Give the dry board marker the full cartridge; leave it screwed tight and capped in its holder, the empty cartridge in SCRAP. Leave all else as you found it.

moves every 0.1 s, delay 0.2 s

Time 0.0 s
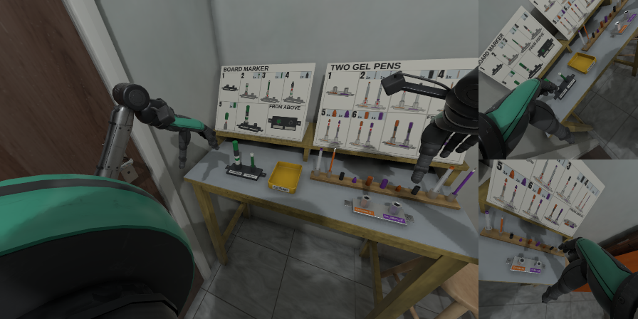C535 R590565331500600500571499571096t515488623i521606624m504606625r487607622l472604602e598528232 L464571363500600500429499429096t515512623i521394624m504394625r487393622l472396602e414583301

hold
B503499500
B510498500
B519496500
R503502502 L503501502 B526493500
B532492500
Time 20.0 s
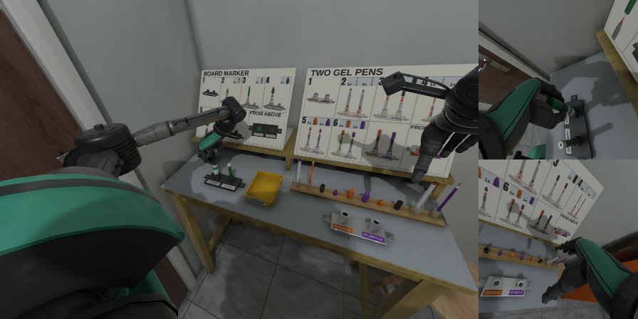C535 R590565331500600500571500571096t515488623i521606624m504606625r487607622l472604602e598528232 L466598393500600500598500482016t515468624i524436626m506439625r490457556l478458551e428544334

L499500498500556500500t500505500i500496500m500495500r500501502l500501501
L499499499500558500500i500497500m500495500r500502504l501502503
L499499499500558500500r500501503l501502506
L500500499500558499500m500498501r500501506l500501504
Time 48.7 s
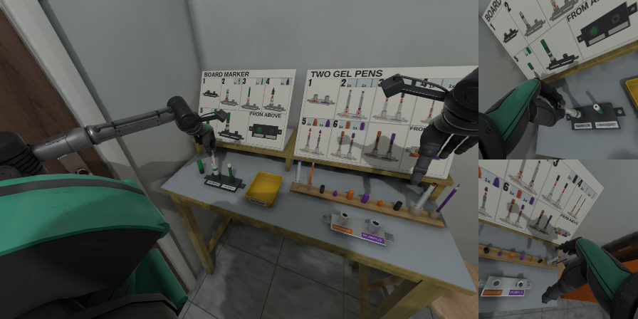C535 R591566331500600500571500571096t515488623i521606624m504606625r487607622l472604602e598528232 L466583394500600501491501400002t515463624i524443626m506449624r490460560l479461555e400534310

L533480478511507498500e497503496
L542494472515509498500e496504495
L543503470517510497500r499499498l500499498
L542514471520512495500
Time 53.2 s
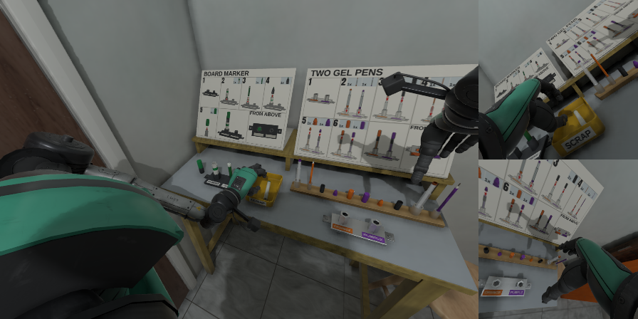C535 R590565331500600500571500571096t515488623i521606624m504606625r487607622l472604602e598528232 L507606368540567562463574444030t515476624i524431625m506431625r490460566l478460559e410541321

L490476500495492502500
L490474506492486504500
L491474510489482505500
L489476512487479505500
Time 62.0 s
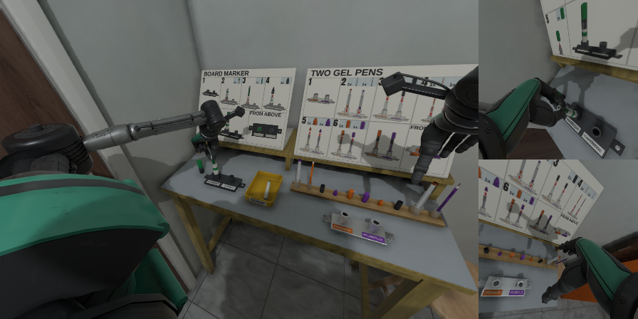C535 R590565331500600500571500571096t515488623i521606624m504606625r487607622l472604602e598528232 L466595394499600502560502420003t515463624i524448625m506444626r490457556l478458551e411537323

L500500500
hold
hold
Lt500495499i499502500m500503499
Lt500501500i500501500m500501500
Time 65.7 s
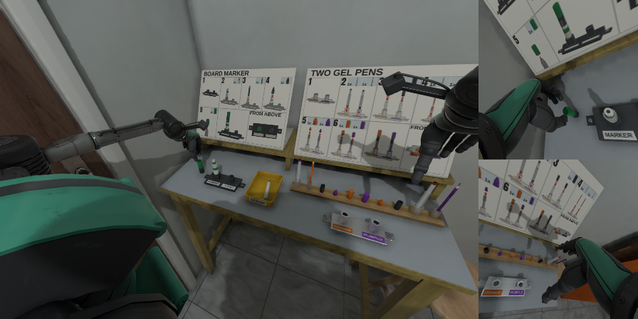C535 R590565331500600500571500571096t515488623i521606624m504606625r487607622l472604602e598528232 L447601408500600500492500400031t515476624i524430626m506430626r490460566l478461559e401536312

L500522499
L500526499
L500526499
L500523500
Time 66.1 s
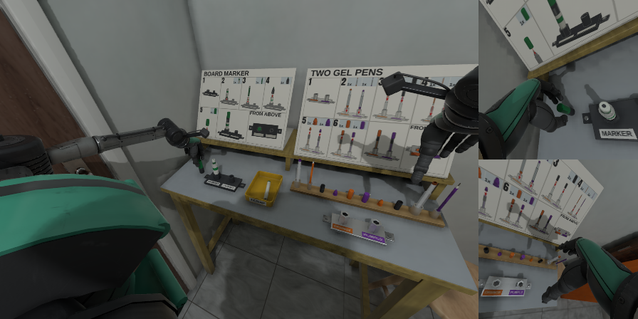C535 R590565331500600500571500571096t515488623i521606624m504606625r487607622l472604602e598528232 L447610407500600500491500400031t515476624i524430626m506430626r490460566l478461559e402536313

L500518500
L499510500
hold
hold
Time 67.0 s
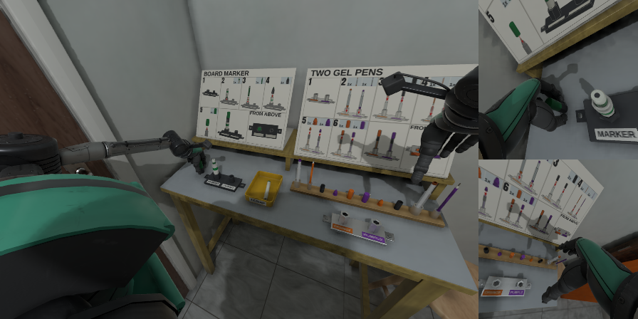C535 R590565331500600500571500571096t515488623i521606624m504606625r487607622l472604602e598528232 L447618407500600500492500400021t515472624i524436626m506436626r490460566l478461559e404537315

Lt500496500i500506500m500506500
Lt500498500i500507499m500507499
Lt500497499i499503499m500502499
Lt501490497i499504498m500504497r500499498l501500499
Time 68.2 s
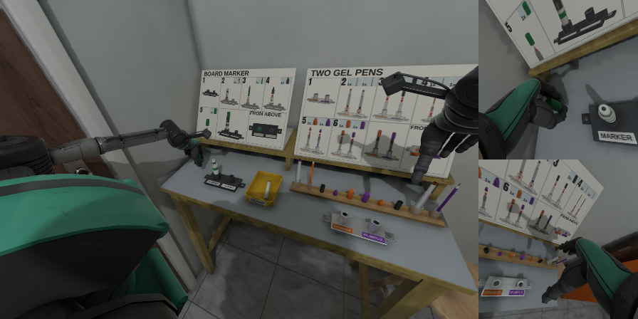C535 R590565331500600500571499571096t515488623i521606624m504606625r487607622l472604602e598528232 L447604407500600500506500400012t515468624i524441625m506441626r490460560l479460555e402537313

L512466491499457500500
L520472486499452500500l500499498
L527482481499450501500r499499498
L530492479499452501500
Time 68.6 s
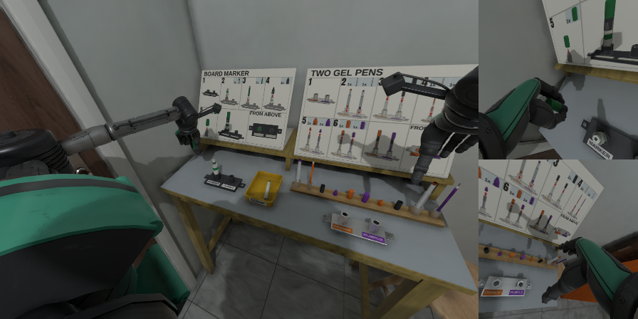C535 R590565331500600500571499571096t515488623i521606624m504606625r487607622l472604602e598528232 L452589404501600500563500422012t515468624i524441625m506441626r491459558l478459552e409537320

L529498479499457501500
L525500482499463501500t501485495r500498499
L518505487499472501500e529499517
L511509492499480501500e518495509
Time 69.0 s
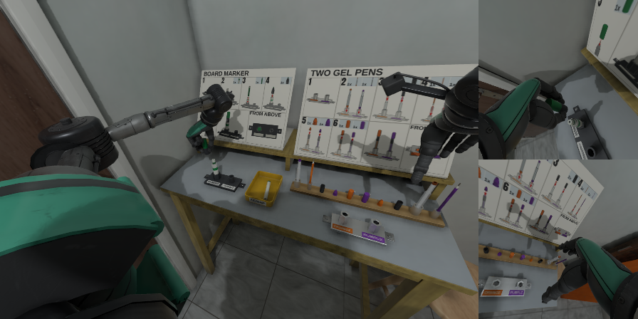C535 R590565331500600500571500571096t515488623i521606624m504606625r487607622l472604602e598528232 L463587395500600501597500474012t515468624i524441625m506441626r490458556l478458551e424538332

L505506496500489500500e510495505
hold
hold
hold
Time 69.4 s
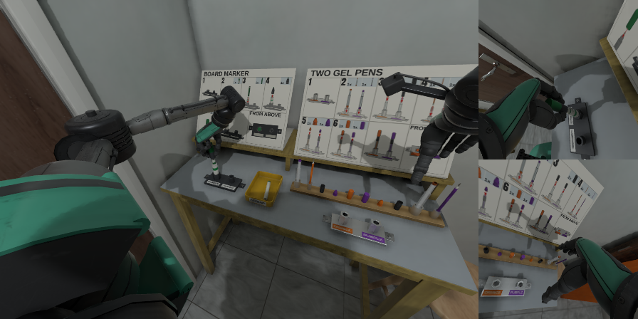C535 R590565331500600500571499571096t515488623i521606624m504606625r487607622l472604602e598528232 L466590393500600500600500493012t515468624i523441625m506441626r490457556l478458551e429537334

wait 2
L500501499
L500502499
L499504500
L499505500
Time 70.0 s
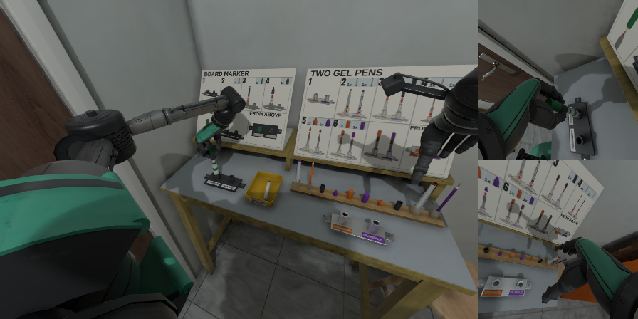C535 R590565331500600500571500571096t515488623i521606624m504606625r487607622l472604602e598528232 L466591393500600500600500492012t515468624i523441625m506441626r490457556l478458551e429537334

L500505500
L500505500
L500505500
L500504499
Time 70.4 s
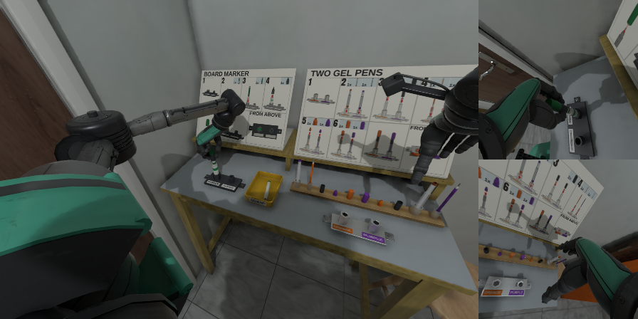C535 R590565331500600500571500571096t515488623i521606624m504606625r487607622l472604602e598528232 L466593393500600500600500492012t515468624i523441625m506441626r490457556l478458551e429537334

L500504499t500484495
L500505500
L500505500
L500504500
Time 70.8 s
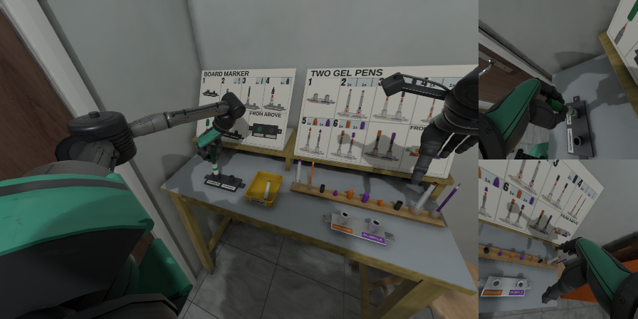C535 R590565331500600500571500571096t515488623i521606624m504606625r487607622l472604602e598528232 L466595393500600500600500492012t515468624i523441625m506441626r490457556l478458551e429538335

L500504500
L500505500
L500505499
L500505499
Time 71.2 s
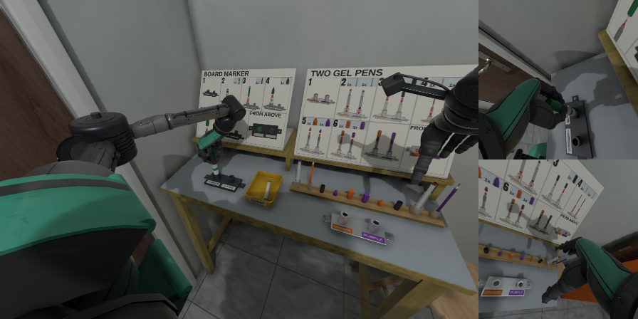C535 R590565331500600500571500571096t515488623i521606624m504606625r487607622l472604602e598528232 L466597393500600500600500492012t515468624i523441625m506441626r490457556l478458551e429538335

L500499500
hold
hold
L500500500
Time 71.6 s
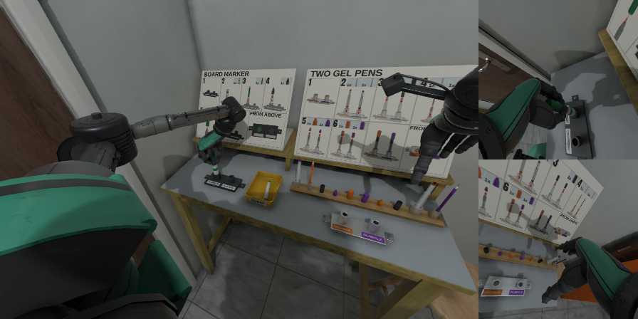C535 R590565331500600500571500571096t515488623i521606624m504606625r487607622l472604602e598528232 L466597393500600500600500492012t515468624i523441625m506441626r490457556l478458551e429538335

hold
hold
L500500499500505500500t501482494m499509496
L500501500500513500500t502479493i499510497m499510495
L500501500499530500500
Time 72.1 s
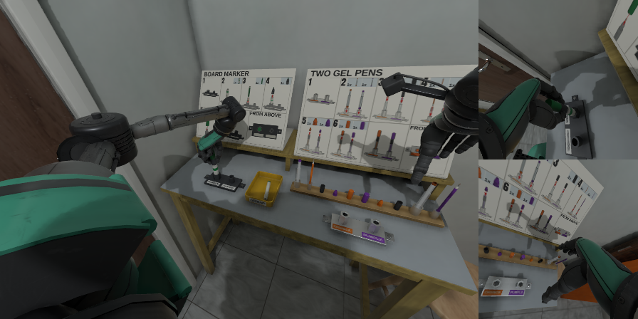C535 R590565331500600500571500571096t515488623i521606624m504606625r487607622l472604602e598528232 L466597393500600500599500487012t515468624i523441625m506441626r490457556l478458551e429538334

L500501499500547500500
L499501498500556500500
L499501498500558500500
L500501499500558499500
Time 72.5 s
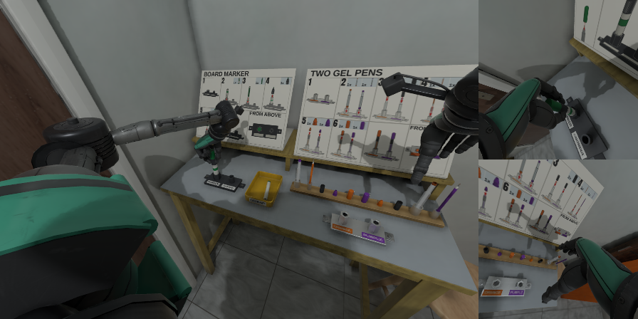C535 R590565331500600500571500571096t515488623i521606624m504606625r487607622l472604602e598528232 L466597393500600500576500435012t515468624i525441626m506441625r490457556l478458551e416538327

L500501499500558499500e463499463
L499501498500557500500
L499501499501555499500
L499501500501550499500e489489484
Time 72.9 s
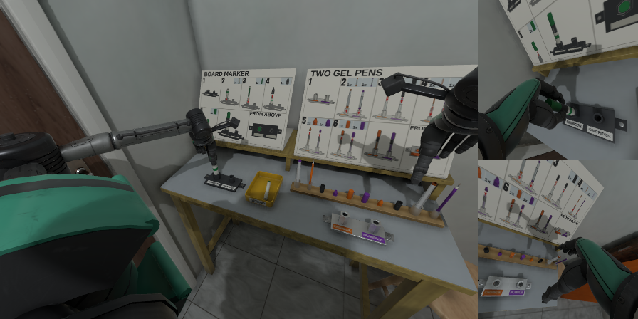C535 R590565331500600500571500571096t515488623i521606624m504606625r487607622l472604602e598528232 L466597393499600499503499400012t515468624i525441626m506441625r490457556l478458551e402537313

L499501500501544499500
L499501500500540499500
L498501500500539499500
L499501501500540499500
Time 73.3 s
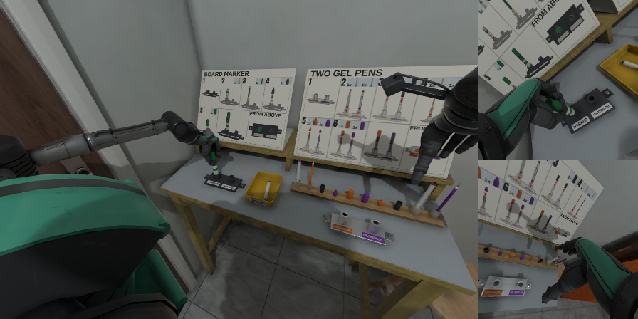C535 R590565331500600500571500571096t515488623i521606624m504606625r487607622l472604602e598528232 L466597393499600500440499420012t515468624i525441626m506441625r490457556l478458551e399535309

L499501501500541500500
L499501500500547500500
L499501500500553500500i497511496
L500501501500556500500
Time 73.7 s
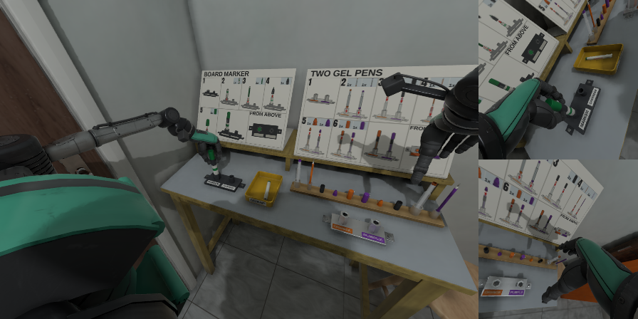C535 R590565331500600500571499571096t515488623i521606624m504606625r487607622l472604602e598528232 L466597393500600501402500480012t515468624i525441626m506441625r490457556l478458551e404537315

L500501501500557500500
L500501501500558501500
L500501500500558501500e560502536
L501500500499558501500
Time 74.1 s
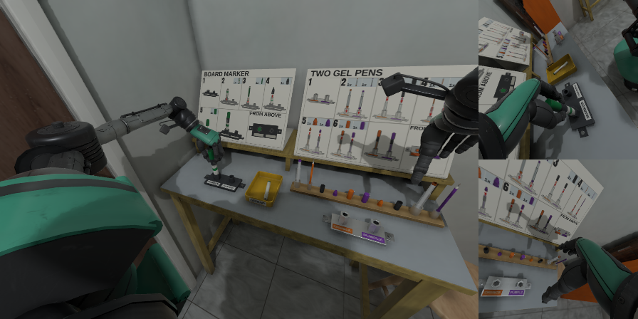C535 R590565331500600500571499571096t515488623i521606624m504606625r487607622l472604602e598528232 L466598394501600501414500551012t515468624i524441626m506441625r490457556l478458551e422539331

L501500501500554502500
L501500500499535502500
hold
hold
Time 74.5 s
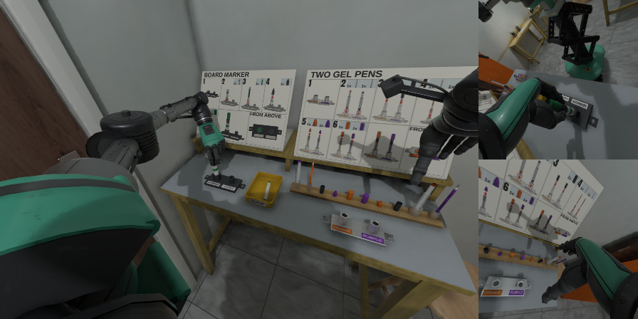C535 R591566331500600500571500571096t515488623i521606624m504606625r487607622l472604602e598528232 L466598394501600500468500595012t515468624i524441626m506441625r490457556l478458551e443540340

L499500500500500500500
hold
hold
hold
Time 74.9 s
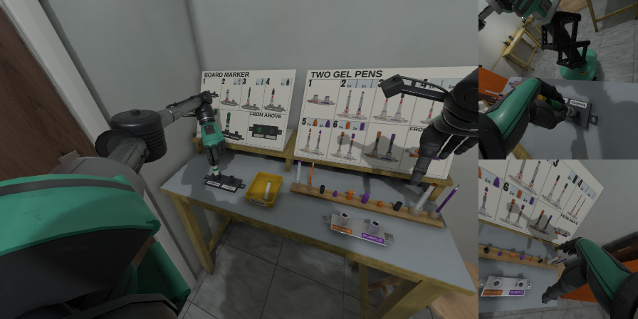C535 R591566331500600500571499571096t515488623i521606624m504606625r487607622l472604602e598528232 L466598394501600500469501595012t515468624i524441626m506441625r490457556l478458551e444540340

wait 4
Lt500489497i499506498m500505498
Lt499500500i500501500m500501500
L500501500500498500500t500501500i500499500m500499500
L500501500500492500500t500501500i500498500m500498500
L499501500500473500500t500501500i500497500m500498500e473496492
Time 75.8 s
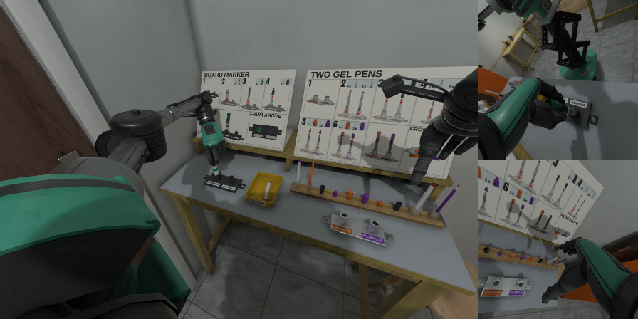C535 R591566331500600500571500571096t515488623i521606624m504606625r487607622l472604602e598528232 L466598394500600500468501595014t515470625i524440626m506440626r490457556l478458551e444540340

L498501500500454500500t500502500i500497500m500497500
L498500498500444499500t500506500i500493500m500493500r500502504l501502502
L499498498500441499500t500504500i500495500l501502503
L500498498500441499500t500502500m501496500r500502507l500502506
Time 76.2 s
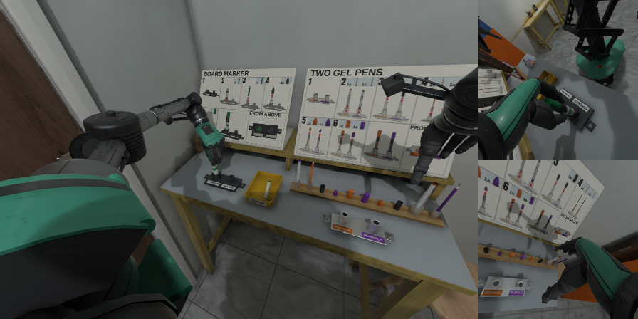C535 R590565331500600500571500571096t515488623i521606624m504606625r487607622l472604602e598528231 L465598394499600500422499563021t515472625i524436626m506436625r490457556l478459552e427539333

L500499498500442498500r500500504l500501505
L501499499501444498500r500500504
L500499499501447499500r500500502e467499465
L501498499501452499500r500500502l500500502
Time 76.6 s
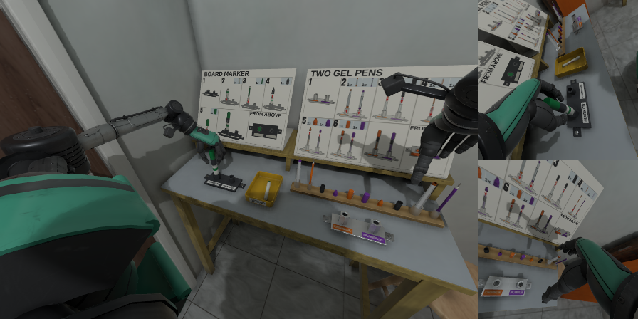C535 R590565331500600500571500571096t515488623i521606624m504606625r487607622l472604602e598528232 L465598393499600500401499483027t515474625i524433626m507432626r490459563l478461558e407537318

L501498499501457498500r500500502
L501499499500459499500
L501499499500460499500r500501501e494495491
L502499499500460500500r500501501l501500500
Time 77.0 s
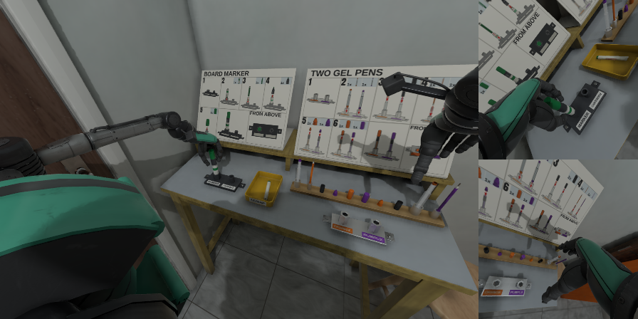C535 R590565331500600500571500571096t515488623i521606624m504606625r487607622l472604602e598528232 L465598393500600500433499426027t515474625i524433626m507432626r490459565l478461559e400535309

L501499500500459500500
L501500500500454500500
L501500500500448500500
L502500500500444501500
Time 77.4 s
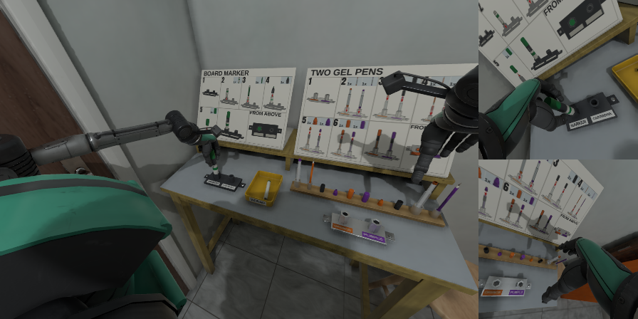C535 R590565331500600500571499571096t515488623i521606624m504606625r487607622l472604602e598528232 L466597393501600500498500400027t515474625i524433626m507432626r490460566l479461559e401534310

L501500501499443501500
L501499501499442501500
L501499500499441501500
L501500499499441501500e545505532
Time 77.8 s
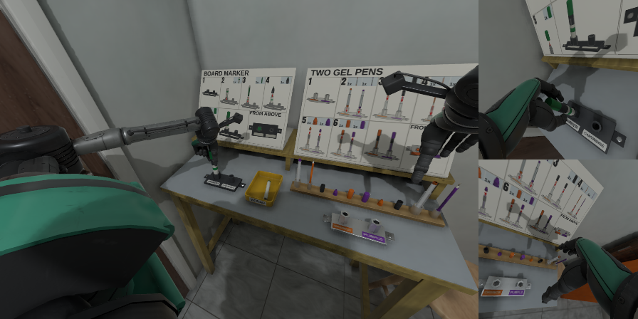C535 R590565331500600500571499571096t515488623i521606624m504606625r487607622l472604602e598528232 L466597393501600501573500432027t515474625i524433626m507432626r490460566l479461559e412537324

L501500499499443501500
L501497500499461501500
L500500498498483501500
hold
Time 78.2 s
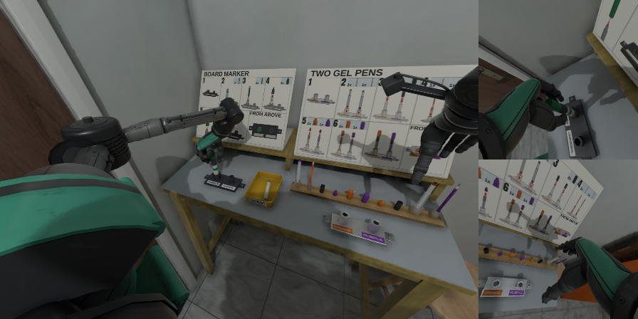C535 R590565331500600500571499571096t515488623i521606624m504606625r487607622l472604602e598528232 L466598393500600501599500489027t515474625i524433626m507432626r490460566l479461559e428540334

hold
hold
hold
hold
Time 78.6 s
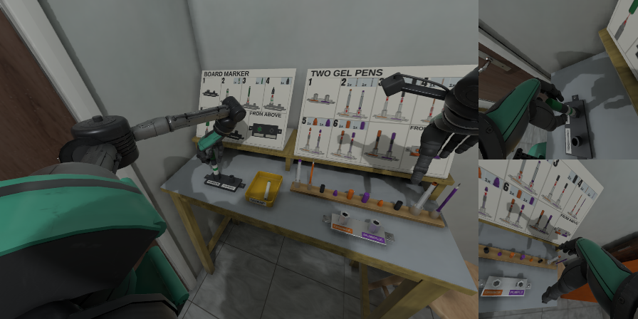C535 R590565331500600500571500571096t515488623i521606624m504606625r487607622l472604602e598528232 L466597393500600500600500493027t515474625i524433626m507432626r490460566l479461559e429540335

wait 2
Lt500495500i499506500m500505500
L501499500500501500500t500494500i499507500m500506500
Lt500494500i500507500m500506500
Lt500495500i500507500m500506500
L500500500500502500500t501500500i500502500m500506500
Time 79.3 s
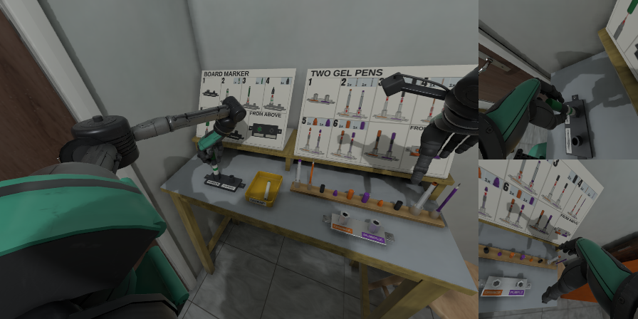C535 R590565331500600500571500571096t515488623i521606624m504606625r487607622l472604602e598528232 L466597393500600500600500492017t515470625i524438626m507438626r490460566l479461559e429540335

L500500500500508500500t500498499i500503499m500501499
L499500500500527500500t501489497i499506498m499503498r500500499l500500499
L499501499500546500500t501481494i498510496m499506496r500500497l500500497
L499500498500556500500
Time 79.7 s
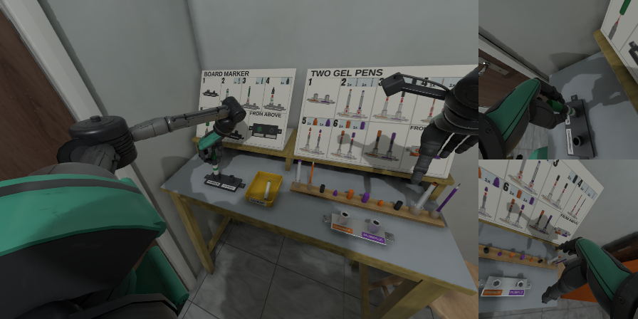C535 R590565331500600500571500571096t515488623i521606624m504606625r487607622l472604602e598528232 L466597393500600500594500465014t515469625i524440626m506440625r490460566l479461559e426539333

L500500498500558499500t502481494i498511496m500508497r500500497
L500500499500558499500t502480493i498512496m500509496r500500497l501499498
L499500499501558500500t502479492l501499498
L499500499501557499500r500500497l501499498e470494466
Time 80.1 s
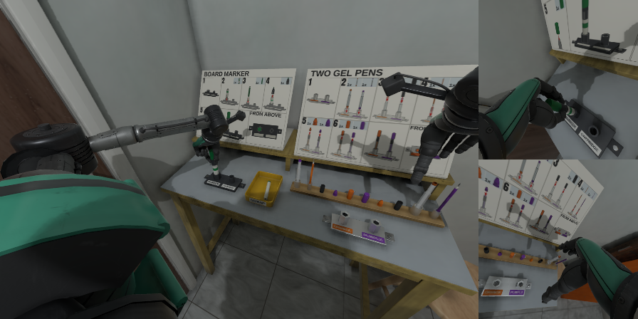C535 R590565331500600500571500571096t515488623i521606624m504606625r487607622l472604602e598528232 L466598393500600499546499411012t515467624i524440626m506440625r490460562l479461556e409537321

L499500499500555499500r500500497l500500498
L499500500500549499500
L499499500501543499500t502480493i497513495m499510496r500499497l500500498
L499499500501539499500
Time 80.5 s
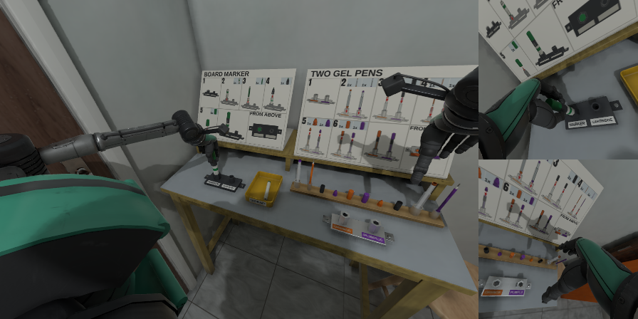C535 R591565331500600500571500571096t515488623i521606624m504606625r487607622l472604602e598528232 L466598393499600499468499405012t515467624i525440626m506440625r490460559l479460554e400534310

L499500501500539499500
L499500501500539499500r499499499l500499499
L499500501499540499500
L499500501499545500500
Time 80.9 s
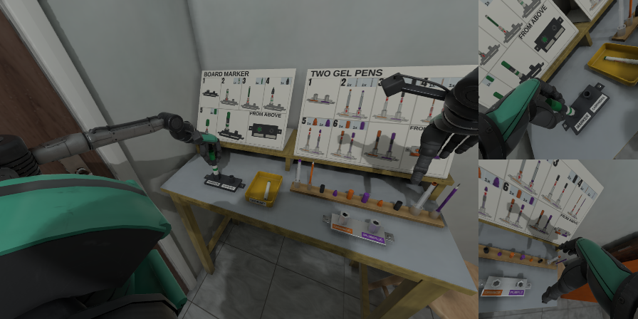C535 R591565331500600500571499571096t515488623i521606624m504606625r487607622l472604602e598528232 L466598393499600500417500444012t515467624i524440626m506441625r490459557l479459552e400535310

L500500501500551500500m500509496r500498499l500499499
L500500501500555500500
L500499501500557500500
L501499501500558500500
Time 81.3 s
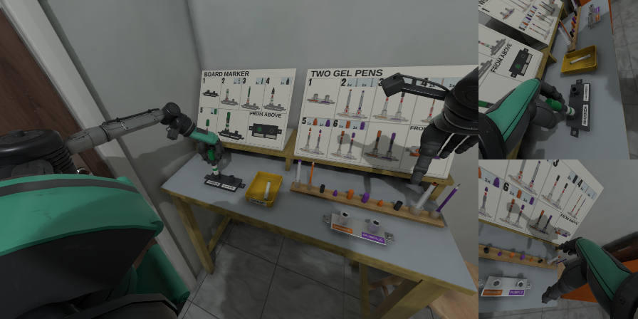C535 R591565331500600500571499571096t515488623i521606624m504606625r487607622l472604602e598528232 L466598393500600500401500516012t515467624i524440626m506441625r490457556l478458551e411538322

L501500500500558501500
L501500500500559502500e563502529
L500500500500557502500
L500498500500539502500
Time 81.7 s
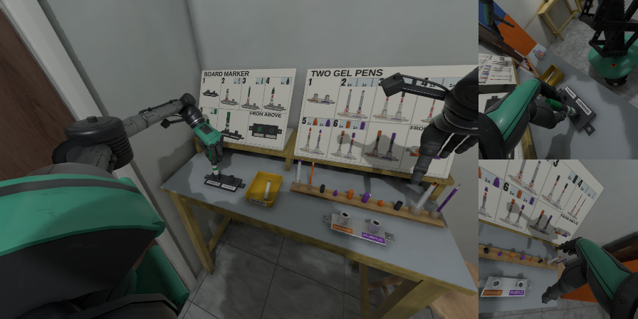C535 R591565331500600500571499571096t515488623i521606624m504606625r487607622l472604602e598528232 L466598393501600500439501579012t515467624i524441626m506441625r490457556l478458551e433540336

L500499499500517502500
L499499500500504501500
hold
Lt501479492
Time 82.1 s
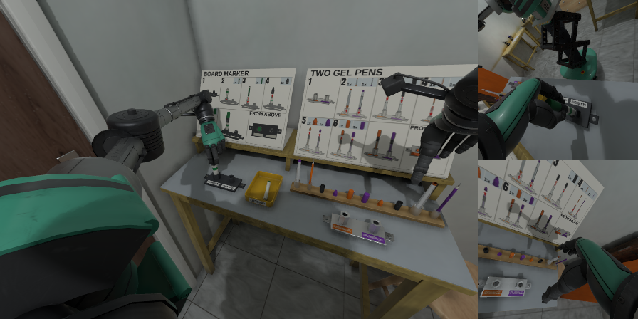C535 R590565331500600500571500571096t515488623i521606624m504606625r487607622l472604602e598528232 L466598394501600500470500595012t515467624i524441626m506441625r490457556l478458551e443540340

Lt501482494i498511496m500507497
Lt500492498i499505499m500503499
L499500499500499501500t500501500i500499500m500499500
L499500499500497501500i500499500
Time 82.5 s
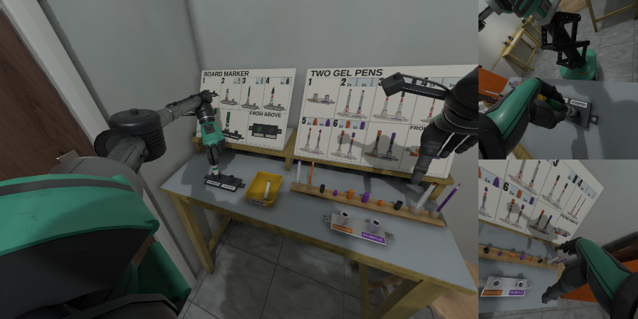C535 R590565331500600500571500571096t515488623i521606624m504606625r487607622l472604602e598528232 L466598394500600500470500595013t514468624i524440626m506440625r490457556l478458551e444540340

L499500500500494500500t500502500i500498500m500498500
L500500500500478500500t501502500i500498500m500498500
L500500500500457500500t501504500i500495500m500496500
L498500499500445499500t501505500i499494500m500495500r500501502l500501501
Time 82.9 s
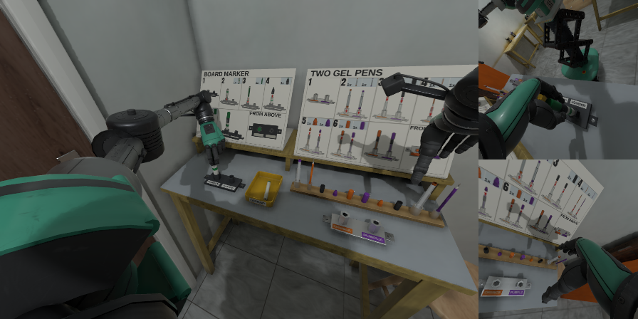C535 R590565331500600500571500571096t515488623i521606624m504606625r487607622l472604602e598528232 L466598394499600500456500590017t514470624i524438626m506438625r490457556l478458551e440540339

L498499499500442499500t500503500r500502506l501502505
L499498498500441499500i500498499r500502504l500502504
L500499498501441499500r500503504l501502506
L500499499501443498500r500501505e455495461
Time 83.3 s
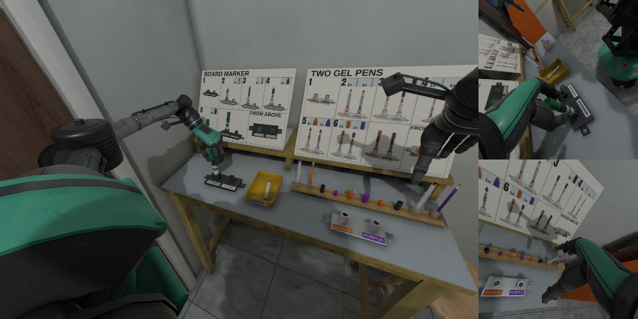C535 R591565331500600500571500571096t515488623i521606624m504606625r487607622l472604602e598528232 L466598393498600499404499529026t515474624i524432626m506433625r490459560l478460555e417538327

L500499499501445498500l501500504
L501499499501449498500l500500502e475497471
L501498499501455499500r500500502
L502498499501459499500r500500501
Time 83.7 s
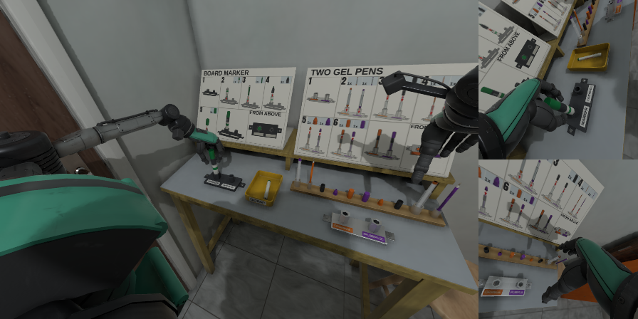C535 R590565331500600500571500571096t515488623i521606624m504606625r487607622l472604602e598528232 L465598393499600499413499451026t515474624i524433625m506433625r490460565l479461559e402536312

L501500499500460499500
L502499500500461499500
L501500500500460500500e501501502
L501500499500455500500
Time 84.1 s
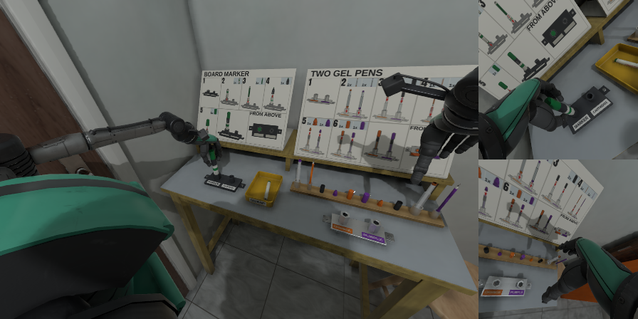C535 R590565331500600500571500571096t515488623i521606624m504606625r487607622l472604602e598528232 L466598393500600499462499408026t515474624i524433625m506433625r490460566l478461559e399533309

L501499500500448500500
L501499501500444501500
L501500501500443501500
L501500500499442501500
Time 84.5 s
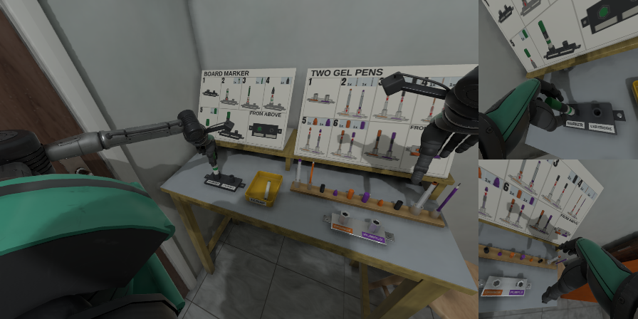C535 R590565331500600500571499571096t515488623i521606624m504606625r487607622l472604602e598528232 L466597393501600500526500404026t515474624i524433625m506433625r490460566l478461559e405535316

L501500500499441501500
L501500500499441501500
L501500499499442501500e543507526
L501499499498459501500
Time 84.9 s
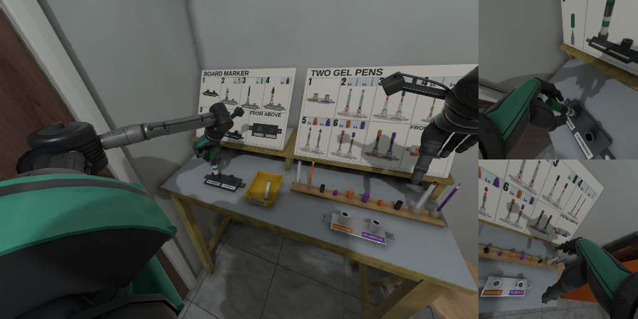C535 R590565331500600500571499571096t515488623i521606624m504606625r487607622l472604602e598528232 L466597394501600501590499457026t515474624i524433625m506433625r490460566l478461559e421540330

L501498499499482501500
hold
hold
L500500500499500500500t500498500m500501500
